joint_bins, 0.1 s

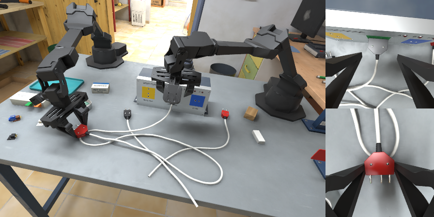R joints 23 52 48 10 78 108, 576 -209 836, -3 18 -98, 100 5 -2, 47. L joints 48 48 38 18 106 63, 364 45 935, -37 -5 -93, -20 98 3, 66. Camera 879 166 1278, -75 -23 -62, -36 93 8

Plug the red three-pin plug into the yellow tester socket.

128 128 128 128 127 128 163 128 128 128 128 128 128 255
